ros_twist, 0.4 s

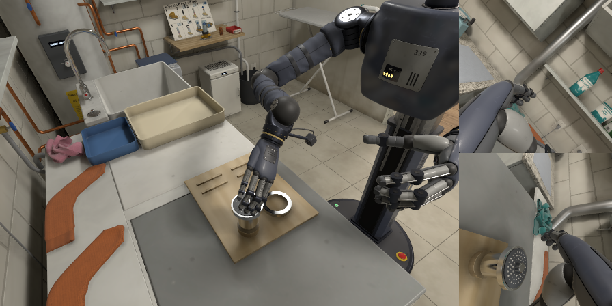R 638 -38 164, 47 -31 -83, 57 82 2, 96, tips 15 -31 112, 21 123 113, 4 123 115, -13 121 112, -29 115 94. L 570 210 405, 70 -71 -5, -71 -70 -5, 93, tips 15 6 124, 21 -101 125, 4 -102 125, -12 -101 122, -28 -100 104. Base. Camera 904 351 684, -38 -67 -64, -84 54 -8

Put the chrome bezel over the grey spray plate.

right_twist: {linear: {x: -0.195, y: -0.017, z: -0.058}, angular: {x: 0.31, y: 0.71, z: 0.47}}
right_gripper: {position: 0.096}
right_thumb: {thumb_x: 0.000, thumb_y: 0.010, thumb_z: 0.005}
right_index: {index_x: 0.000, index_y: -0.019, index_z: 0.013}
right_middle: {middle_x: 0.000, middle_y: -0.018, middle_z: 0.010}
right_ring: {ring_x: 0.000, ring_y: -0.017, ring_z: 0.012}
right_little: {little_x: 0.001, little_y: -0.014, little_z: 0.011}
left_twist: {linear: {x: -0.019, y: -0.021, z: -0.207}, angular: {x: 0.56, y: 0.42, z: -0.33}}
left_gripper: {position: 0.085}
left_thumb: {thumb_x: 0.000, thumb_y: -0.012, thumb_z: 0.000}
left_index: {index_x: 0.000, index_y: 0.017, index_z: 0.000}
left_middle: {middle_x: 0.000, middle_y: 0.023, middle_z: -0.001}
left_ring: {ring_x: 0.000, ring_y: 0.010, ring_z: 0.000}
left_little: {little_x: 0.000, little_y: 0.007, little_z: 0.004}
cmd_vel: {linear: {x: 0.000, y: 0.000}, angular: {z: 0.000}}
